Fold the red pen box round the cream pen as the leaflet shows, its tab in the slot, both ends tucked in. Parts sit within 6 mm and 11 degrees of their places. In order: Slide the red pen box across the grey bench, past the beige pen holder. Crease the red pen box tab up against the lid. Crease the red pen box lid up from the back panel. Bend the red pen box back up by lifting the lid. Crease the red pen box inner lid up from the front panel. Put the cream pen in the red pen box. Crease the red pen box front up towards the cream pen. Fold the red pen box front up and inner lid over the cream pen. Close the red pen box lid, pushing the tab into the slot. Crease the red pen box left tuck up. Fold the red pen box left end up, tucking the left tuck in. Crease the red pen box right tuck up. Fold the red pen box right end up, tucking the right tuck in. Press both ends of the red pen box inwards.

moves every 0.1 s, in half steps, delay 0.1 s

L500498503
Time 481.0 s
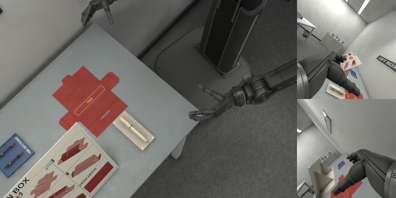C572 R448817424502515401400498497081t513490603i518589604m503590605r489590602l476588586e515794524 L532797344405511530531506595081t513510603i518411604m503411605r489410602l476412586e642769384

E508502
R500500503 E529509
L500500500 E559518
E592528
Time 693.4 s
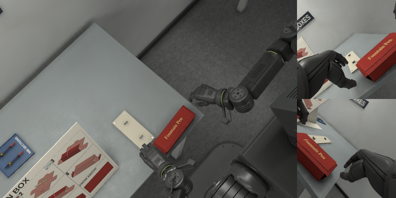C572 R536851360471595504415472544005t513527604i513553605m505537562r492533555l482533549e621806404 L500852312489596526569526432049t512492605i517431606m504430606r490429603l477428592e502791215

R497544489504512493500t501509498i501492498m500500498r500501498l501500499e506550452 L511542500494494503500t500490500i500512500m500512500r500512500l500512500
R501538490503512492500t500501500i500499500m500500501r499500500l500500501e507544456 L510536501494494503500t500490500i500511500m500512500r500513500l500511500
R501530493503510494500t499496501i499502501m500500501r500500501l500500501e504534465 L508526500494496503500t500494500i500506500m500506500r500506500l500505500
R503518494501506496500t499494501m500500501l500500501e503522477 Lt500495500i500504500m500505500r500505499l500504500
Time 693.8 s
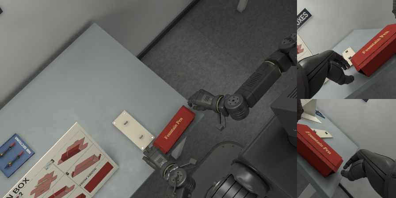C572 R536858358475597507417475549000t513531604i514549604m505537562r492534555l482533550e621814397 L501858312487597522570525433021t512479605i517445606m504445606r490444603l476443592e505798216

L503506500t500499499m500501499
Lt501494498i500505499m500503499
Lt500498500i500501500m500501500
hold
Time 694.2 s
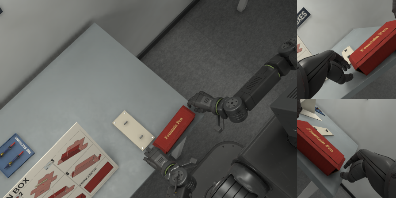C572 R536860357476597508417476550005t512527604i513552605m505537563r492534556l482533550e621816394 L501860312486597521570524433013t513474604i517449605m504448605r490447602l476445592e506800217

hold
hold
R501498501
R503500503
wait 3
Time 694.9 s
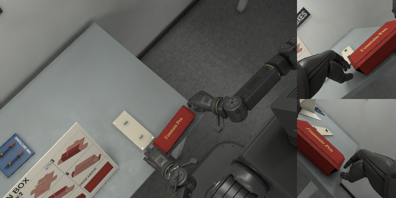C572 R536860358476597508417476550005t512527604i513552605m505537563r492534556l482533550e622816394 L501860312486597521570524433014t512474605i517448606m504448605r490447602l476445592e506800217

R496500493 L506500503499498501500
R492500486e493514482 L507500507
R489500483e496518476 L510500510
R492498486e501518476 L508500509
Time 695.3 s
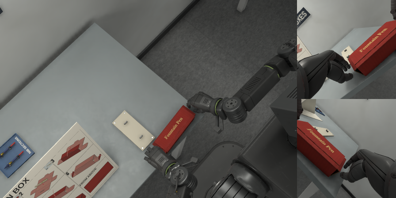C572 R535860357476597508417476550005t512527604i513552605m505537563r492534556l482533550e621817393 L502860313486597520571524434014t512474605i517448606m504448605r490447602l476445592e507801218

R494498489e503516477 L508498509
R497498492e506516480 L507498507
R497500492e506516480 L508498509i501499500
R496500490e504514479 L508498509
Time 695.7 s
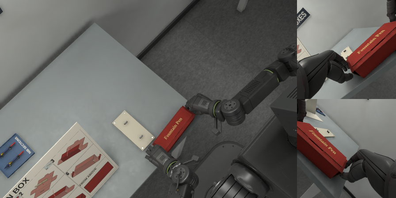C572 R534860355477597508417476551005t512527604i513552605m505537563r492534556l482533550e621820389 L503860314486597520571524434013t512474605i517448606m504448605r490447602l476445592e508803219

R496500490500500500500e504514479 L508498509
R497498492e504512479 L507500507i501499500
R499500493e506512480 L506500506
R497500494e507512482 L506500506
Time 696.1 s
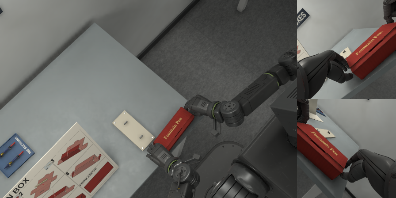C572 R533860354477597508417476551006t512527604i513553605m505537563r492534556l482533550e622822386 L504860315486597520571524434014t512474605i518448605m504448605r490447602l476445592e508804220

hold
Li500498500
hold
Ri500501500
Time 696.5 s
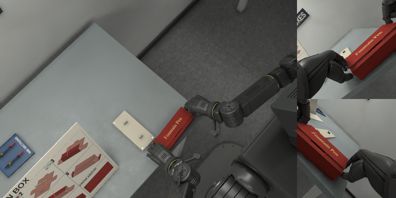C572 R532860354477597509417476551005t512527604i513552605m505537563r492534556l482533550e623824384 L504860316486597520571524434014t512474605i517448605m504448605r490447602l476445592e508805220

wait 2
R501500496
Re507506487 L503500500i501499501
R501502496
Re513510479 L503502500
R501502496 Li501499500
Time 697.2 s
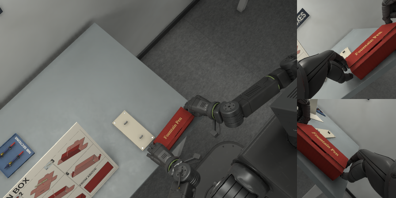C572 R532860354477597508417476551006t512526604i513553605m505537563r492534556l482533550e624824383 L504860316486597520571524434014t512474605i517447605m504448605r490447602l476445592e508805220

Ri500499500
hold
hold
R501500499
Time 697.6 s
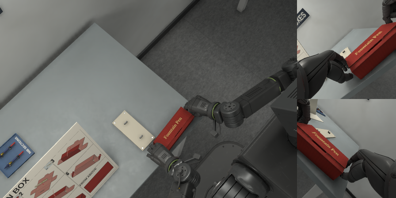C572 R533860354477597508418476551006t512526604i513554605m505537563r492534556l482533550e625825381 L504860316485597520571524434014t512474605i518447605m504448605r490447602l476445592e509805220

Ri500498500e507506490 L503500500
hold
hold
hold
hold
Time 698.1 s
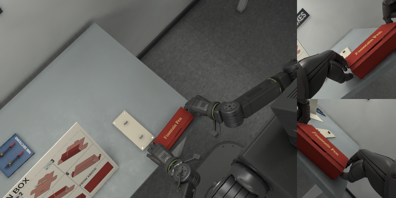C572 R533860354477597508417476551006t512526604i513553606m505537562r492534556l482533550e626826380 L504860316486597520571524434014t512474605i518447605m504448605r490447602l476445592e508805220

R503500500 L501500499
Re510504490 L500500497i501500501
R506500503i500498499 L499500496
R507500504e518506485 L497500494i501501500
R507500504
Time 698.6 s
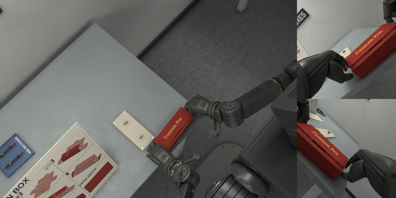C572 R533860354477597508417476551005t512526604i513552605m505537562r492534556l482533550e627826379 L504860315486597520571524434015t512474605i518446606m504448605r490447602l476445592e508804220

Ri500501500
Li499500500
hold
hold
L500484497
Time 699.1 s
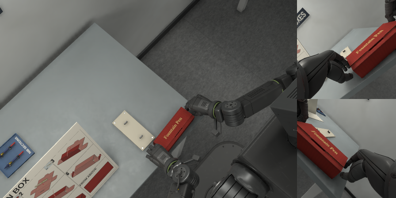C572 R533860354477597508417476550005t512526604i513552605m505537562r492534556l482533550e629827377 L503861315486597520571524434014t512474605i518447606m504448605r490447602l476445592e508804219

L497470497
L497454500
L499444504
L508444517e482496513
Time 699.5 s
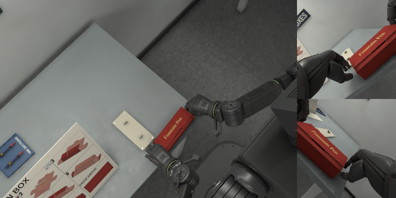C572 R533860354477597508417476551005t512526604i513552605m505537562r492534556l482533550e629826377 L503857315486597520571524434014t512474605i518447606m504448605r490447602l476445592e507802219

L515452530e491516525
L525474543
L530496547
L527512538
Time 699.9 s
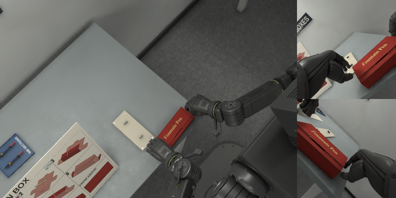C572 R533860354477597508417476551005t512526604i513552605m505537562r492534556l482533550e629826377 L504849319486597520571524434014t512474605i518447606m504448605r490447602l476445592e505803222

L520520526
L513520513
L507516504
L503512500
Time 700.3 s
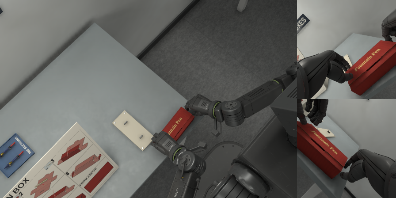C572 R533860354477597508417476551005t512526604i513552605m505537562r492534556l482533550e629826377 L508852324486597520571524434014t512474605i518447606m504448605r490447602l476445592e508810227

hold
L501506499
hold
hold
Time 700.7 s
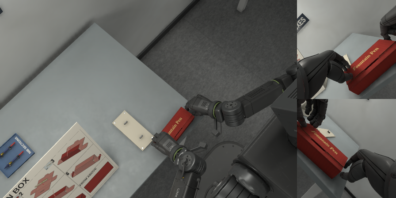C572 R533860354477597508417476551005t512526604i513552605m505537562r492534556l482533550e629826377 L508853324486597520571524434013t512473605i518447606m504448605r490447602l476445592e509811227

hold
hold
R506498506t500493500i499507500 L500496500t501506500i500495500m500495500r500496500l500495500
R511494511t500488500i499512500e520500497 L497490497t501513500i500490500m500489500r500491500l500491500
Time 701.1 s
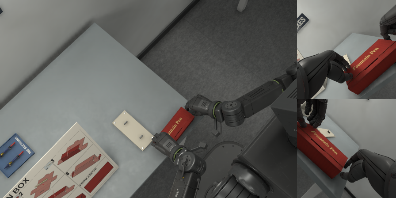C572 R533860354477597508417476551006t512526604i513552605m505537562r492534556l482533550e629826377 L508853324486597520571524434013t512473604i518447606m504448605r490447602l476445592e509811227

R517478520500498506500t500485500i500516500e538494499 L487478484506504503500t501521499i500485500m500488500r500485500l499486500
R527462527500494514500t500489500e552484513 L475468466513508504500t500515500m500488500l501488500
R535442538500492520500e564466536 L459458445518512504500t499507500
R544428547501490521500e568448557 L446452429518512504500t499500500
